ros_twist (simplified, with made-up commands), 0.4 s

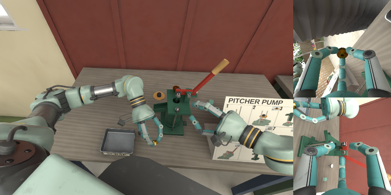R 443 9 269, 37 89 -26, 72 -11 68, 43, tips 0 -30 146, 26 15 147, -26 15 146. L 331 122 137, -48 -64 -60, -7 71 -70, 24, tips 0 20 146, 17 -9 146, -18 -10 146. Base. Head 26 48. Camera 97 35 674, 60 29 -75, 44 -90 0

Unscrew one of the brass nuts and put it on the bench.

right_twist: {linear: {x: -0.070, y: 0.079, z: -0.021}, angular: {x: 0.33, y: 0.63, z: 0.24}}
right_gripper: {position: 0.044}
right_thumb: {thumb_x: 0.000, thumb_y: 0.000, thumb_z: 0.000}
right_index: {index_x: 0.000, index_y: 0.000, index_z: 0.000}
right_middle: {middle_x: 0.000, middle_y: 0.000, middle_z: 0.000}
left_twist: {linear: {x: 0.021, y: 0.036, z: 0.096}, angular: {x: -0.57, y: 0.27, z: 0.51}}
left_gripper: {position: 0.009}
left_thumb: {thumb_x: 0.000, thumb_y: 0.000, thumb_z: 0.000}
left_index: {index_x: 0.000, index_y: 0.000, index_z: 0.000}
left_middle: {middle_x: 0.000, middle_y: 0.000, middle_z: 0.000}
cmd_vel: {linear: {x: 0.000, y: 0.000}, angular: {z: 0.000}}
head: {pan: 0.00, tilt: 0.00}
